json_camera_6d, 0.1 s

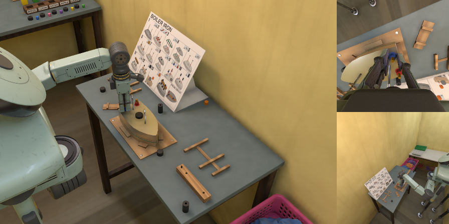R -179 -28 1427, -1 74 67, -23 -66 72, 21. Base. Camera 1023, 0 -75 -67
{"arm": {"position": [-0.179, -0.028, 1.427], "rotation": [-0.973, 0.147, -0.176, -0.229, -0.655, 0.720], "gripper": 0.021}, "base": [0.000, 0.000, 0.000]}

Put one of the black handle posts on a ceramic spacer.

{"arm": {"position": [-0.179, -0.031, 1.424], "rotation": [-0.973, 0.149, -0.175, -0.230, -0.655, 0.720], "gripper": 0.028}, "base": [0.000, 0.000, 0.000]}
